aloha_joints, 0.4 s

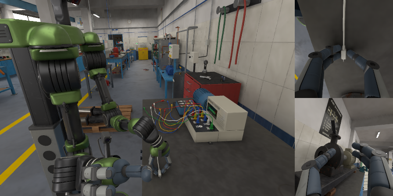R joints 69 -8 136 79 -49 0, 338 -611 1340, 43 -69 58, -90 -35 26, 40, tips 0 -29 145, 12 28 147, -12 28 146. L joints -56 23 88 -27 -82 -131, 434 -232 957, -2 -7 -100, 99 -10 -1, 14, tips 0 16 146, 12 -15 146, -12 -15 146. Torso joints 682. Base. Camera 364 -784 1531, 4 94 -35, 100 -5 -3
[-0.979, 0.403, 1.536, -0.471, -1.426, -2.293, 0.11, 0.000, 0.016, 0.146, 0.012, -0.015, 0.146, -0.012, -0.015, 0.146, 1.212, -0.145, 2.379, 1.372, -0.862, -0.002, 0.32, 0.000, -0.029, 0.145, 0.012, 0.028, 0.147, -0.012, 0.028, 0.146, 0.682, 0.000, 0.000, 0.000]

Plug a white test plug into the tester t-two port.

[-0.979, 0.402, 1.532, -0.469, -1.425, -2.292, 0.00, 0.000, 0.013, 0.146, 0.012, -0.012, 0.147, -0.012, -0.012, 0.147, 1.211, -0.144, 2.379, 1.371, -0.862, -0.001, 0.32, 0.000, -0.029, 0.145, 0.012, 0.029, 0.147, -0.012, 0.028, 0.146, 0.682, 0.000, 0.000, 0.000]
